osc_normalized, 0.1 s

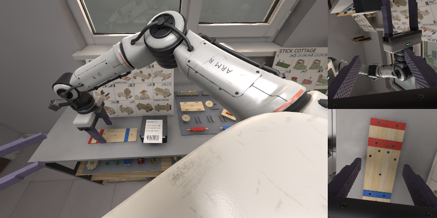R 499 43 45, 0 0 -100, 86 -50 0, 85. L 431 196 183, 0 -100 0, 100 0 -1, 89. Base. Head -33 49. Camera 136 -43 498, 55 -36 -75, -55 -84 0

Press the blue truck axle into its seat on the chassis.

[-0.062, -0.106, 0.046, 0.000, 0.000, 0.000, -0.32, 0.000, 0.000, 0.000, 0.000, 0.000, 0.000, -0.38, 0.000, 0.000, 0.000, 0.000, 0.000]
